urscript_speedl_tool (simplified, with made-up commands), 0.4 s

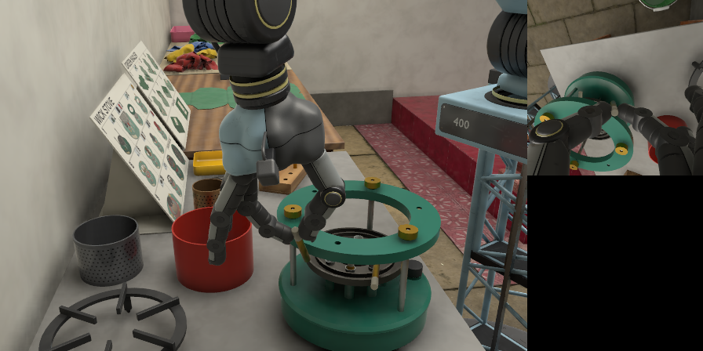R 29 305 554, 19 97 15, -98 17 13, 4, tips 0 -16 175, 30 95 176, 0 12 178, -30 97 176. Base. Camera 540, -1 39 92, 100 3 0

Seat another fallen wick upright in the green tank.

speedl(in_tool([-0.079, -0.039, -0.079, -0.19, 0.67, -0.56]), a=5)
rq_move(255)
set_thumb([0.000, 0.000, 0.000])
set_index([0.000, 0.000, 0.000])
set_middle([0.000, 0.000, 0.000])
set_ring([0.000, 0.000, 0.000])
set_base([0.000, 0.000, 0.000])
